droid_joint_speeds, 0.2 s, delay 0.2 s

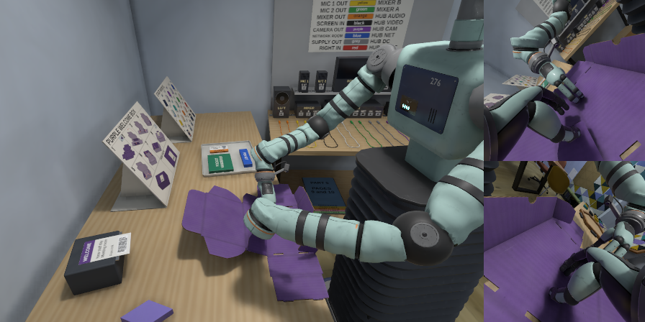R joints 37 19 -36 77 85 -80 -29, 458 -37 14, 0 0 -100, 9 100 0, 33, tips 13 18 104, 17 63 105, 4 63 105. L joints 47 25 -43 63 114 -74 -53, 496 46 44, -1 -21 -98, 4 98 -21, 35, tips 13 -16 105, 18 -64 105, 4 -64 105. Torso joints 297. Base. Camera 601 625 590, -8 -87 -48, -100 10 -2

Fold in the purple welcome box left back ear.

[0.00, 0.00, 0.00, 0.00, 0.00, 0.00, 0.00, 0.56, 0.000, 0.000, 0.000, 0.000, 0.000, 0.000, 0.000, 0.000, 0.000, -0.24, 0.22, 0.31, 0.07, 0.40, -0.12, -0.29, 0.54, -0.002, 0.005, -0.001, 0.000, 0.000, 0.000, 0.000, 0.000, 0.000, 0.000, 0.000, 0.000, 0.00]
